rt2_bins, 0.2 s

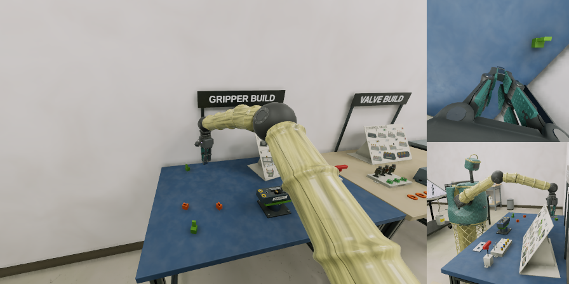R 957 17 103, 1 -1 -100, 86 50 0, 13. Base. Camera 143 -3 560, 92 -3 -39, -3 -100 0

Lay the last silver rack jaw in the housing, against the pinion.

0 97 100 140 128 128 81 254 128 128 128
